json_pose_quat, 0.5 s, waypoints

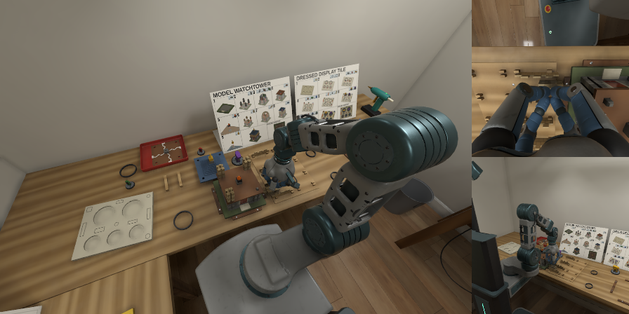R 288 -195 67, 0 0 -100, 79 61 0, 7, tips 0 -13 158, 13 0 158, 0 13 157, -13 0 157. Base. Camera 8 128 705, 57 -30 -76, -46 -89 0
{"arm": {"position": [0.288, -0.195, 0.067], "rotation": [0.001, -0.441, -0.897, -0.001], "gripper": 0.007, "thumb": [0.000, -0.013, 0.158], "index": [0.013, 0.000, 0.158], "middle": [0.000, 0.013, 0.157], "ring": [-0.013, 0.000, 0.157]}, "base": [0.000, 0.000, 0.000]}

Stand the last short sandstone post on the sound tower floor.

{"arm": {"position": [0.288, -0.196, 0.046], "gripper": 0.006, "thumb": [0.000, -0.012, 0.157], "index": [0.012, 0.000, 0.158]}}
